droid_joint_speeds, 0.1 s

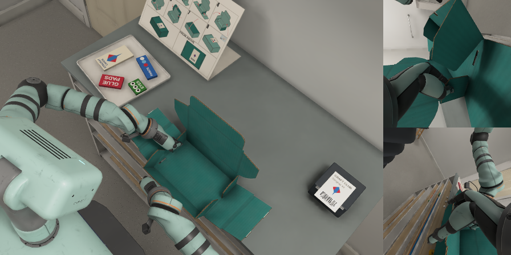R joints 42 31 -64 126 47 -72 21, 325 50 53, 32 10 -94, 9 99 14, 59, tips 13 -11 103, 13 86 105, 5 37 63. L joints 42 57 -55 113 52 -39 -24, 492 126 50, 66 0 -75, -1 100 0, 0, tips 12 -34 103, 14 -43 105, 6 -38 53. Torso joints 250. Base. Camera 77 -314 1110, 39 36 -85, 72 -69 4

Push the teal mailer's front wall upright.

[0.11, 0.01, 0.04, -0.22, 0.11, 0.20, -0.17, 0.27, 0.000, 0.000, 0.000, 0.000, 0.000, 0.000, 0.000, 0.000, 0.000, -0.12, -0.02, 0.11, 0.10, -0.19, -0.10, 0.16, 1.00, 0.000, 0.000, 0.000, 0.000, 0.000, 0.000, 0.000, 0.000, 0.000, 0.000, 0.000, 0.000, 0.00]
